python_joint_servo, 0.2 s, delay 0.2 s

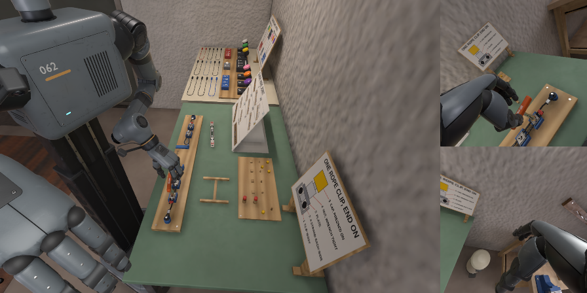R joints 26 51 8 138 55 -115 40, 476 -283 532, 0 0 -100, 100 0 0, 96, tips 17 -13 122, 29 106 123, 6 107 125, -18 107 121. L joints -21 34 -66 130 -40 -79 74, 270 67 160, 0 0 -100, -99 -11 0, 30, tips 17 -24 124, 26 -70 125, 6 -70 125, -13 -40 66. Torso joints 864. Base. Camera 671 -299 794, -34 65 -68, 88 47 2
right.servo_j([0.460, 0.888, 0.132, 2.403, 0.961, -2.003, 0.701])
right.gripper.move(0.096)
right.move_thumb(0.017, -0.013, 0.122)
right.move_index(0.029, 0.106, 0.123)
right.move_middle(0.006, 0.107, 0.125)
right.move_ring(-0.018, 0.107, 0.121)
left.servo_j([-0.362, 0.596, -1.152, 2.265, -0.703, -1.370, 1.296])
left.gripper.move(0.030)
left.move_thumb(0.017, -0.024, 0.124)
left.move_index(0.026, -0.070, 0.125)
left.move_middle(0.006, -0.070, 0.125)
left.move_ring(-0.013, -0.040, 0.066)
torso.move(0.864)
base.move(0.000, 0.000, 0.000)

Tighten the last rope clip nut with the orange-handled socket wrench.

right.servo_j([0.460, 0.888, 0.129, 2.406, 0.959, -2.003, 0.703])
left.servo_j([-0.406, 0.425, -1.131, 2.103, -0.818, -1.495, 1.508])
left.gripper.move(0.029)
left.move_thumb(0.017, -0.023, 0.124)
